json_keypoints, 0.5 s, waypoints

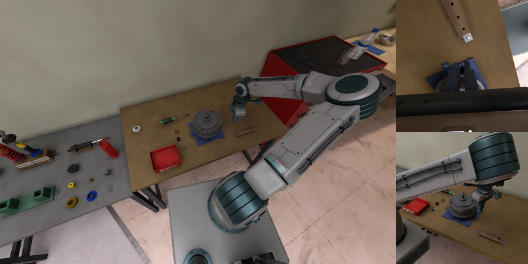R 480 -180 131, 0 1 -100, -98 21 0, 8. Base. Head -12 55. Camera -7 134 797, 55 -12 -82, -22 -98 0
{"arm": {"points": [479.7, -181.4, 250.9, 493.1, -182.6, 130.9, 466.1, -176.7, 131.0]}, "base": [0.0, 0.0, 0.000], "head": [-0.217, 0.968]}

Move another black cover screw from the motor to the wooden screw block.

{"arm": {"points": [470.7, -276.8, 196.8, 479.6, -279.2, 76.7, 461.1, -271.6, 76.8]}, "head": [-0.216, 0.968]}
